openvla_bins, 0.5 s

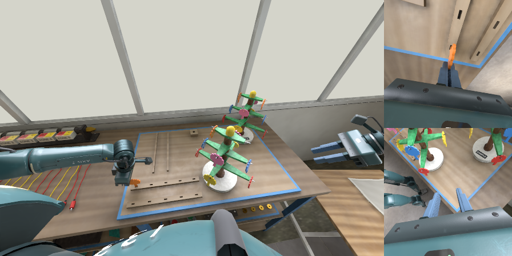R 457 99 465, -58 41 70, 44 -57 69, 40. L -285 238 563, -24 77 59, 13 63 -76, 4. Base. Camera 617, 0 -77 -64

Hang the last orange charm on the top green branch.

128 128 128 128 128 128 92 175 112 98 129 167 157 1 128 128 128
